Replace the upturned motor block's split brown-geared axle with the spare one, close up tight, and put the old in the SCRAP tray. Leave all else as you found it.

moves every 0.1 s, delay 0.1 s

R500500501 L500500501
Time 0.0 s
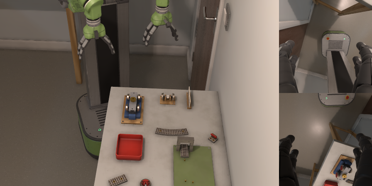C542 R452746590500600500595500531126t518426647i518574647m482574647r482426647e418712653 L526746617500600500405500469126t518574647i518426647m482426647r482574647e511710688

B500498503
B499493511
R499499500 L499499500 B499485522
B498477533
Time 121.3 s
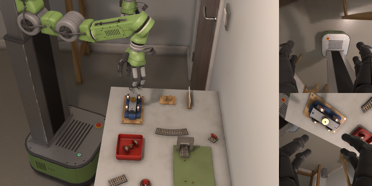C542 R491742537482598490551500414069t519457647i518542647m482543646r482458646e432700569 L489746643500600500462500407126t518574647i518426647m482426647r482574647e425710677

done
